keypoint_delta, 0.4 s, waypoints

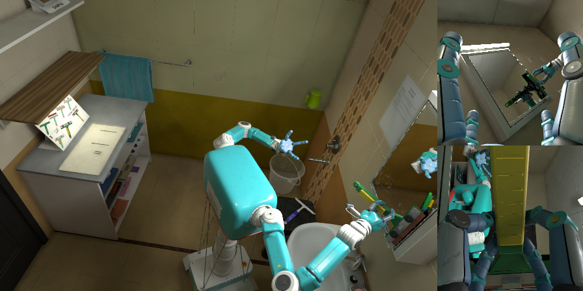R 719 881 624, 84 -4 54, 36 -70 -61, 38, tips 0 -25 121, 25 0 122, 0 26 122, -25 0 121. L 475 976 1086, 16 -70 -69, -95 9 -31, 126, tips 0 73 123, 73 0 123, 0 -73 123, -73 0 123. Base. Camera 1541, 5 68 73, 100 -7 0

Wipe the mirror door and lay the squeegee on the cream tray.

R508499510506491492496511509t500528482i459493466m499465479r537492476 L501500501t500500500i500500500m500500500r500500500 B500500501
